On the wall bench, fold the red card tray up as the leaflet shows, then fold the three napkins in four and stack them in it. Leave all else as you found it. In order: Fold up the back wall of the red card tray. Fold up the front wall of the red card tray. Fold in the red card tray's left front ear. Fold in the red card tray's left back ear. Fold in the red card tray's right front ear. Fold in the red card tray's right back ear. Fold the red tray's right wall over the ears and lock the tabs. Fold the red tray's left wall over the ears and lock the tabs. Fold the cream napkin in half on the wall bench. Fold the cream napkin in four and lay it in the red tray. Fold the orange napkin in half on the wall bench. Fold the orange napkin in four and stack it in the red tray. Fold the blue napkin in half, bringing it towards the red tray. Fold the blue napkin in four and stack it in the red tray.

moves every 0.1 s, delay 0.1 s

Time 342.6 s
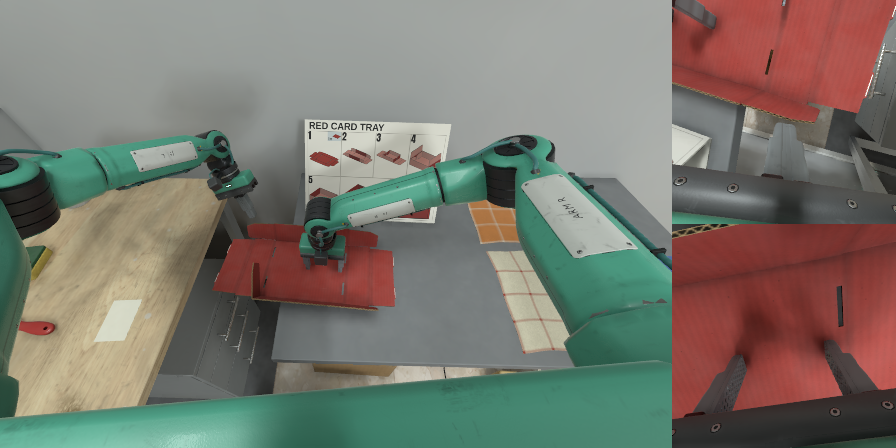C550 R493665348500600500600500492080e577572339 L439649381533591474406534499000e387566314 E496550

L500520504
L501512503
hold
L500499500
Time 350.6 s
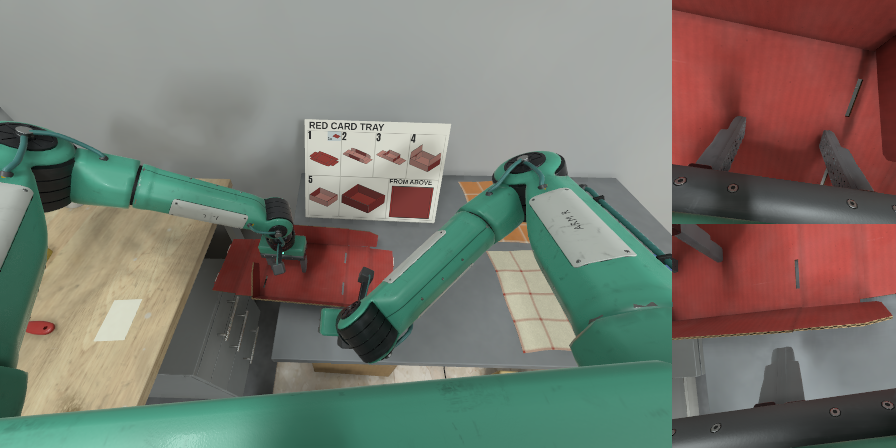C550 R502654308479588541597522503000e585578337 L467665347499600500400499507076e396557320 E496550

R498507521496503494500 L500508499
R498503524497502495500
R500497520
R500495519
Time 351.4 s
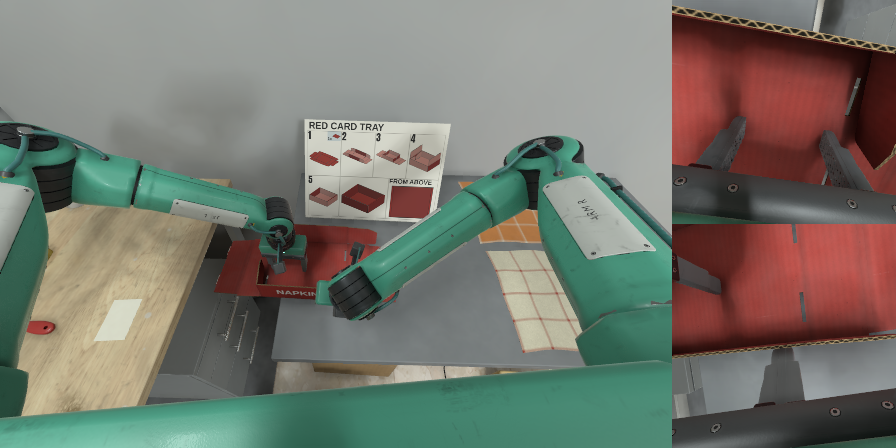C550 R501655324485591538599516500000e587570338 L467665348500600501400499506076e396557321 E496550

R501506516
R500506513
R500506511
R500505509
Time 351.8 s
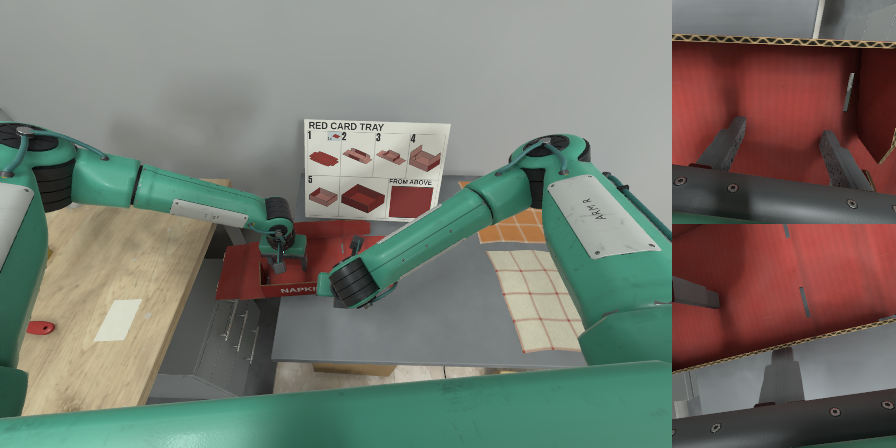C550 R502657328485592538599516500000e589571338 L467665348500600501400500505076e396557321 E496550

R500503507
R500501505
R500499503
R500495497
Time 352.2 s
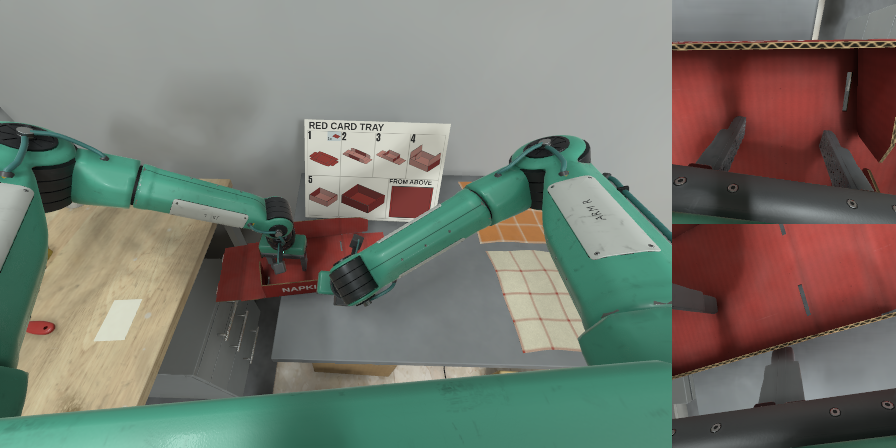C550 R502658329485591538599516500000e589571338 L467665348500600501400500506076e396557321 E496550

R499491489
R499491481500500500500
R500493477500500501500
R505498478498499505500
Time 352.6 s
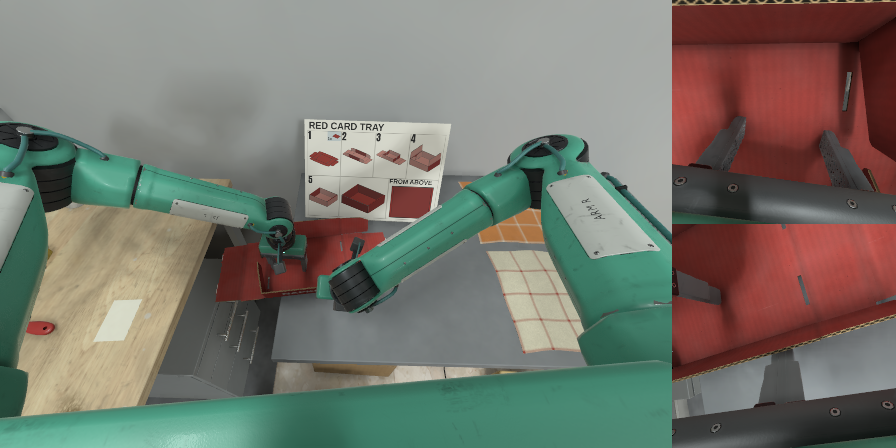C550 R502655324485591538599516500000e588571338 L467665347499600501400499506076e396557320 E496550

R510503482495497509500
R514506484494496511500
R515506484494496511500
R521506488496497507500
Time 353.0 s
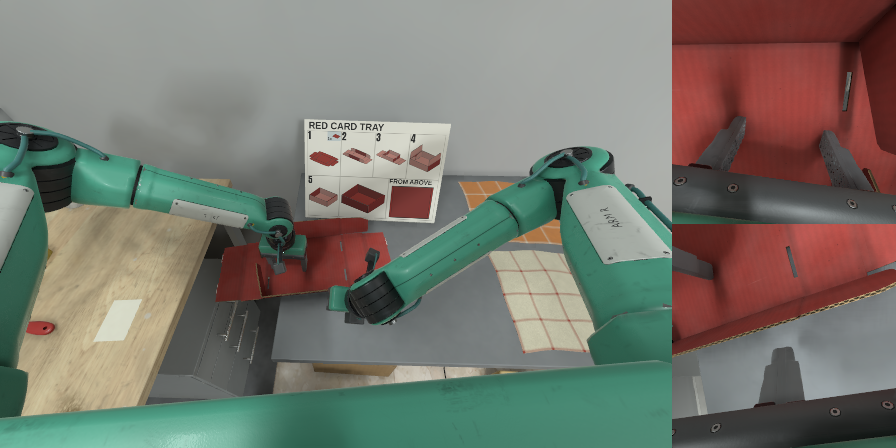C550 R506656317472591531596529502000e598574334 L467665347499600501400499506076e396557320 E496550

R527506493
R531507495e538506477
R530507496e538509474
R519504497e524503484
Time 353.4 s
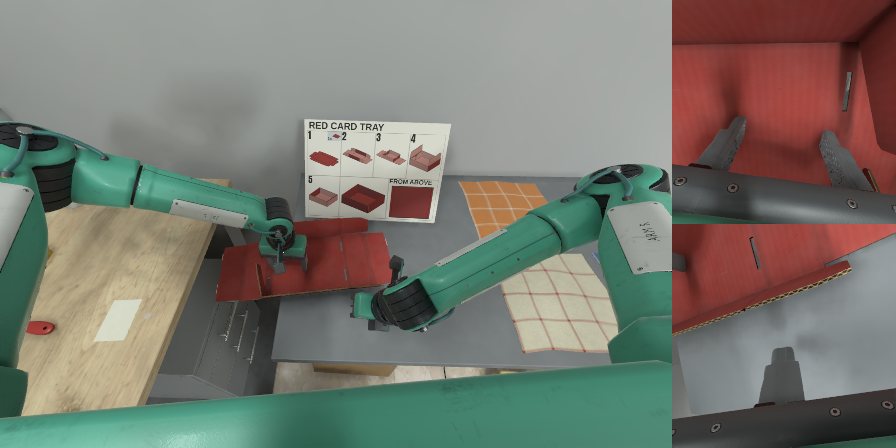C550 R519659314468590528594533503000e618577323 L467665347499600501400499506076e396557320 E496550

R507501498
hold
R499500500 L499508496
hold
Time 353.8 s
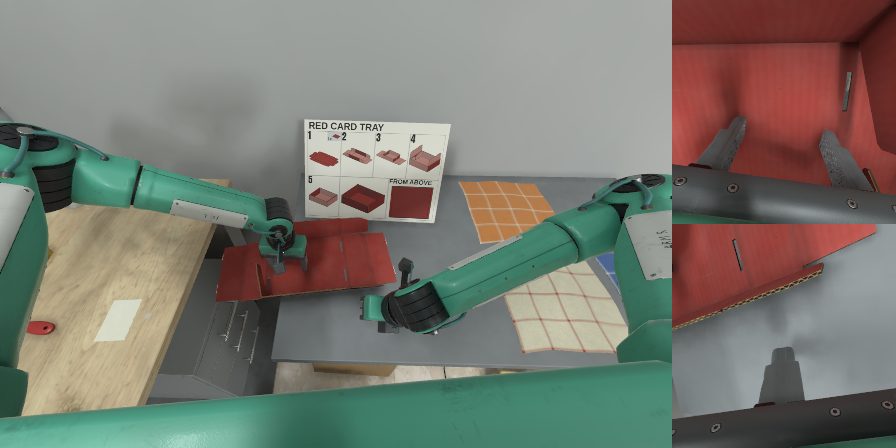C550 R521660313468590528594533503000e621577322 L467665348499600501400499506076e396557320 E496550

hold
R506499513501495500500e514497490
R512499526502489500500e524490484
R516499531503486501500e526486482
R515499531503487500500e519485487
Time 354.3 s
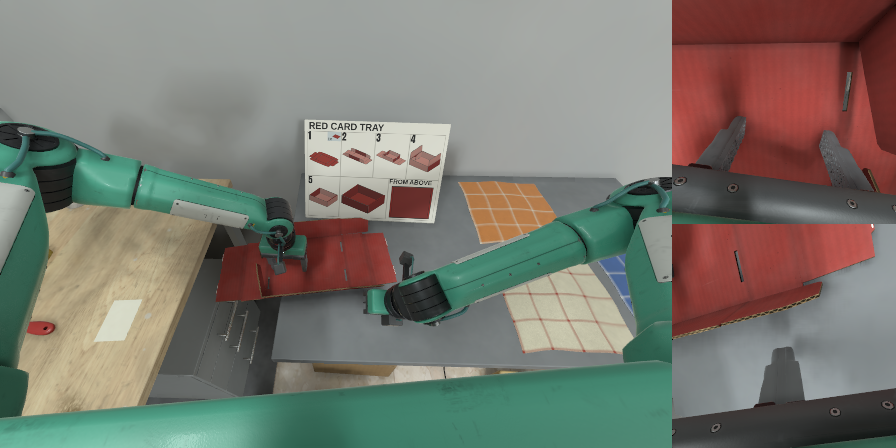C550 R524660320465590527594532513000e628574317 L467665348499600501400499506076e396557320 E496550

R512496527501492500500
R507492524
R501491520500499500500
R496492519
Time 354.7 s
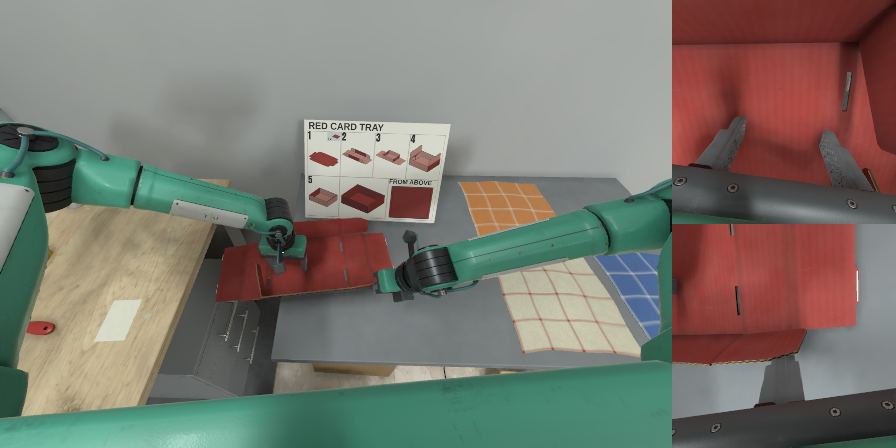C550 R528659330462589524592533523000e631569315 L467665348499600501400499506076e396557320 E496550

R490494519
R486497518
R482500516
R480502514
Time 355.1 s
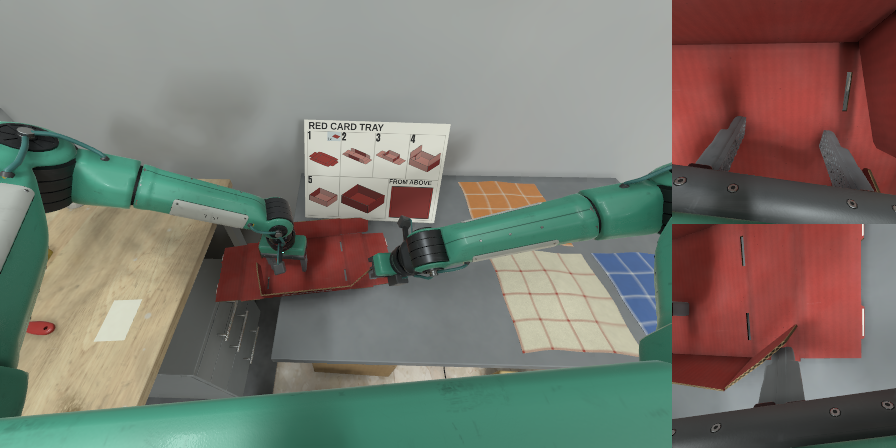C550 R524656338462589524592533523000e627566319 L467665348499600501400499506076e396557320 E496550

R479503512497500502500
R478503510494499505500e481496514
R477501510494498505500
R476499510495498504500
